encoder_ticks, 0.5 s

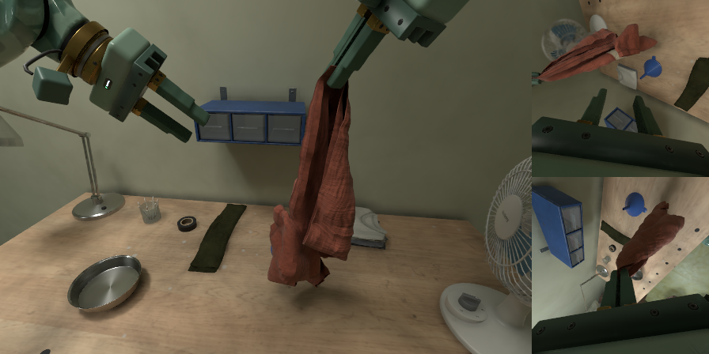R joints 118 16 -51 81 -138 132 78, 486 -29 1374, 39 42 -82, -70 -44 -56, 3. L joints 117 55 -71 99 147 -90 68, 487 172 1303, 30 -67 -68, 32 74 -60, 44. Torso joints 327. Base. Head 8 27. Camera 161 13 1392, 88 13 -46, 14 -99 0
3395,2226,1472,2967,476,3552,2932,3,3380,2673,1239,3171,3719,1020,2819,44,327,0,0,2048,2140,2356

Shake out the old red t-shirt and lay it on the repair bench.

3407,2231,1483,2948,471,3576,2989,5,3309,2725,1301,3221,3701,1065,2639,47,327,0,0,2048,2138,2355
